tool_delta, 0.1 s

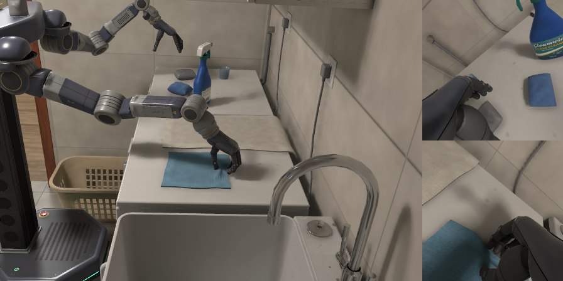R 80 729 1180, -4 100 0, 100 4 -1, 28, tips 15 22 125, 21 65 125, 4 65 125, -12 62 122, -27 65 109. L -176 566 1937, 0 100 0, -100 0 -4, 96, tips 15 12 123, 21 -106 124, 4 -106 125, -13 -107 122, -28 -104 102. Camera 744, 2 47 88, 100 -5 0

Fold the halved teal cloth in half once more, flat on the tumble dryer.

R500500504500500500490t500507500i500495500m500496500r500495500l500495500 L500500500500500500500
